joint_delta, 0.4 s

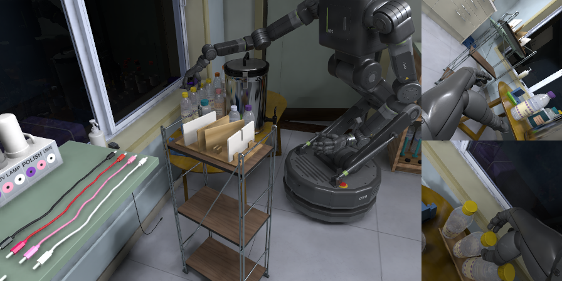R joints 57 36 -37 50 35 -52 25, 668 -446 672, 0 -1 -100, 94 -33 0, 43, tips 15 18 125, 24 76 125, 6 76 125, -10 41 66, -21 39 59. L joints -20 8 -31 57 29 68 69, 219 109 520, 75 -66 1, -66 -75 -1, 96, tips 15 10 124, 21 -104 125, 4 -103 125, -12 -104 121, -28 -103 103. Torso joints 197. Base. Camera 1064 1139 1278, -25 -82 -51, -94 32 -6

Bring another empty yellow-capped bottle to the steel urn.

R500500500501500500500467t500514500i500486500m500486500r500500500l500500499 Lt500500500i500500500m500500500r500500500l500500500
